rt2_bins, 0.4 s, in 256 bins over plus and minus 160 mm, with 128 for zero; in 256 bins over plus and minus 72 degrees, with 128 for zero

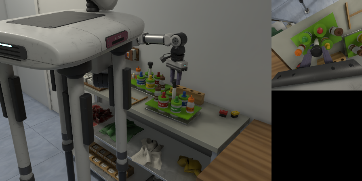R 524 -258 184, 0 0 -100, 47 88 0, 34. Base. Camera -710 -616 709, 82 39 -42, 44 -90 2

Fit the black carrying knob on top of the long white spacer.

0 128 128 128 128 128 44 255 128 128 128
